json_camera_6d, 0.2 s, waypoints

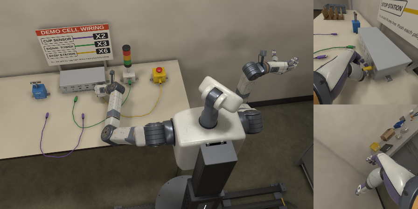R 646 -246 1591, 51 -61 61, 86 40 -32, 96, tips 15 -12 123, 21 106 124, 4 106 125, -13 107 122, -28 104 102. L -360 -108 2040, -11 -8 99, 99 -12 10, 1, tips 10 -36 123, 16 -58 125, 7 -45 63, -10 -42 57, -22 -41 51. Base. Camera 1647, 1 -58 -81
{"right": {"position": [0.646, -0.246, 1.591], "rotation": [0.054, -0.685, -0.726, 0.858, 0.404, -0.317], "gripper": 0.096, "thumb": [0.015, -0.012, 0.123], "index": [0.021, 0.106, 0.124], "middle": [0.004, 0.106, 0.125], "ring": [-0.013, 0.107, 0.122], "little": [-0.028, 0.104, 0.102]}, "left": {"position": [-0.360, -0.108, 2.040], "rotation": [-0.110, -0.990, -0.089, 0.988, -0.119, 0.103], "gripper": 0.001, "thumb": [0.010, -0.036, 0.123], "index": [0.016, -0.058, 0.125], "middle": [0.007, -0.045, 0.063], "ring": [-0.010, -0.042, 0.057], "little": [-0.022, -0.041, 0.051]}, "base": [0.000, 0.000, 0.000]}

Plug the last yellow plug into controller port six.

{"right": {"position": [0.645, -0.248, 1.594], "rotation": [0.053, -0.687, -0.725, 0.858, 0.402, -0.319], "gripper": 0.096, "thumb": [0.015, -0.012, 0.123], "index": [0.021, 0.106, 0.124], "middle": [0.004, 0.106, 0.125], "ring": [-0.013, 0.107, 0.122], "little": [-0.028, 0.104, 0.102]}, "left": {"position": [-0.360, -0.111, 2.046], "rotation": [-0.105, -0.990, -0.092, 0.989, -0.114, 0.096], "gripper": 0.000, "thumb": [0.019, -0.066, 0.109], "index": [0.022, -0.029, 0.109], "middle": [0.006, -0.045, 0.063], "ring": [-0.010, -0.042, 0.056], "little": [-0.021, -0.041, 0.051]}, "base": [0.000, 0.000, 0.000]}
